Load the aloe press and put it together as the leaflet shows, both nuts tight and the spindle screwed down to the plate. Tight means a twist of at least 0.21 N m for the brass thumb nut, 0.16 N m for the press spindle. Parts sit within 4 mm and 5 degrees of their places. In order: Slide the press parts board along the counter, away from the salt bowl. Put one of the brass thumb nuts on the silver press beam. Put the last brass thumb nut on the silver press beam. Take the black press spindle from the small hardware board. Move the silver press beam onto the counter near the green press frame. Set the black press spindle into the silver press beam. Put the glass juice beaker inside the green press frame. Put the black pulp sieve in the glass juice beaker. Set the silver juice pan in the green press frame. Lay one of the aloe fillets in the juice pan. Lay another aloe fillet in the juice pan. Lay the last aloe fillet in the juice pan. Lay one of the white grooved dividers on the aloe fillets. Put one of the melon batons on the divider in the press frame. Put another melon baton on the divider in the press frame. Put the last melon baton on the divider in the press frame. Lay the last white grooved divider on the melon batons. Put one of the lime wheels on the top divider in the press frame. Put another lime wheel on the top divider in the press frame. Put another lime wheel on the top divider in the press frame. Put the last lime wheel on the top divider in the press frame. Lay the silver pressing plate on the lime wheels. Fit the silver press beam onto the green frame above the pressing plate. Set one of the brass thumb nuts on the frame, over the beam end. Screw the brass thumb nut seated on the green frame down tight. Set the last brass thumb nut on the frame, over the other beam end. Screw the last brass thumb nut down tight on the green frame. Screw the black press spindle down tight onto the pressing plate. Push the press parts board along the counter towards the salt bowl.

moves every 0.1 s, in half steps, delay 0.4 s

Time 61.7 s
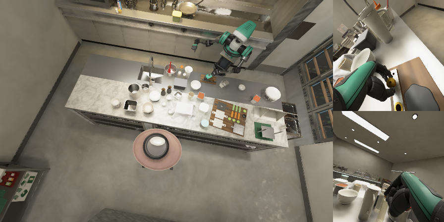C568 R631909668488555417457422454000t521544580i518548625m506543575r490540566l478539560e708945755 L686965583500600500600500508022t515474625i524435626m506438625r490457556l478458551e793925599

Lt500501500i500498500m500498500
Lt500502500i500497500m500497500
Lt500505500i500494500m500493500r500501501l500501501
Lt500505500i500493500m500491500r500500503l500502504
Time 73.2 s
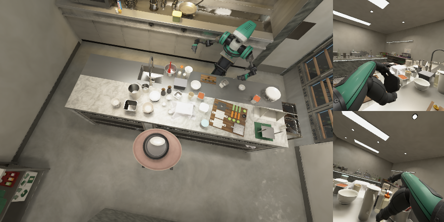C568 R631909668488555417457422454095t515492624i524601626m506603626r490540566l478539560e708945755 L780901549417555507538548579048t515487624i524423625m506425625r490457555l478458551e873938617

R532486396524492497500t500512500i500488500m500488500 Lt501477496
R544498398524492497500t500504500i500499500m500499500
R552510403524492497500t500516498i500494500m500494499r500501498l501500498
R560520406523492498500t500501500i500496500m500495500r500501500l501500500
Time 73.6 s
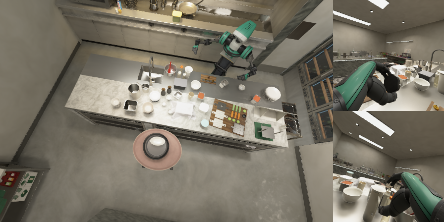C568 R634905654493564424458429444066t515507624i523588625m506588625r490540566l478539560e700938753 L780901549417555507538548579048t515487624i524423625m506425625r490457555l478458551e873938617

R566528409521492500500t500501500m500495500r500500501
R569534411521492500500t500507499i500495499m500496499r500499500l500501500
R570536415523492498500t500499500i500499500m500499500r500500501l500500501
R571540421524492500500i500501500
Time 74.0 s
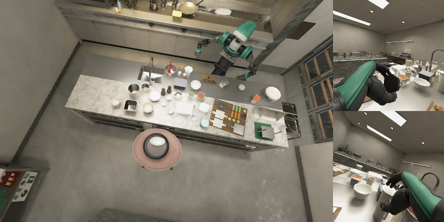C568 R641906636498575434460439432049t515517624i524581625m506581625r490540565l479539559e690930745 L780901549417555507538548579048t515487624i524424625m506425625r490457555l478458551e873938617

R574544426524492500500m500501501
R577550435524492502500
R581554440523492504500l500500499
R583558447523492504500
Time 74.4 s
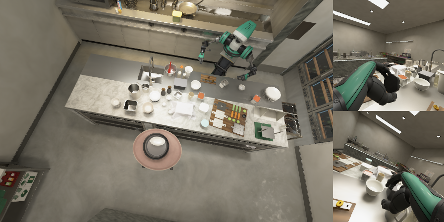C568 R655913619502584446463451421037t515523624i524574625m506575625r490540566l479539559e687928732 L780901549417555507538548579048t515487624i524424625m506425625r490457555l478458551e873938617

R582562451523492501500
R580564453523492501500
R579566452523492504500
R574568448524490505500
